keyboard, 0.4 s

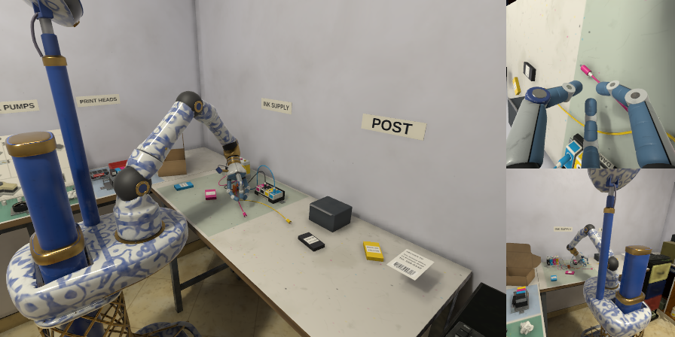R -54 544 1094, 20 72 -66, -16 69 71, 21, tips 0 -21 146, 15 9 147, -15 9 147. Base. Camera 602, 0 36 93, 100 0 0

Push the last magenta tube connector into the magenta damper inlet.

> d4 f19 s14 k1 q1 j1
